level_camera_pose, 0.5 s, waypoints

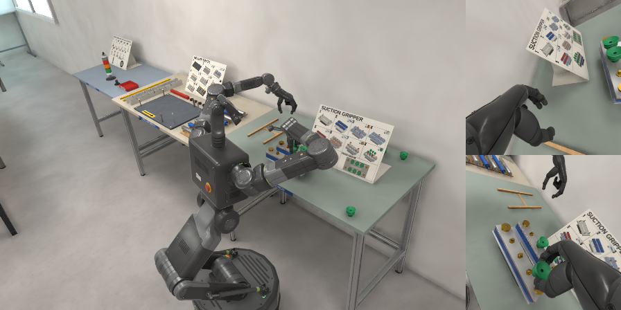R 194 1052 1577, 0 100 -1, 34 1 94, 25, tips 15 25 124, 24 65 125, 6 66 125, -10 42 56, -22 41 51. L 208 1024 1946, 0 100 -1, -97 1 24, 47, tips 15 -16 124, 24 -77 125, 6 -77 125, -10 -41 66, -22 -40 59. Base. Camera 2066, -6 55 83, 99 11 0
R549763644500600499534501594025t500500500i500500500m500500500r500500500l500500500 L552756736500600499403501524047t500500500i500500500m500500500r500500500l500500500 B500500500

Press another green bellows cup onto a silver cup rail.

R540768657500600500532500595010t501507499i499496499m500497499l501500500 L552756737500600499403501524047t501500500
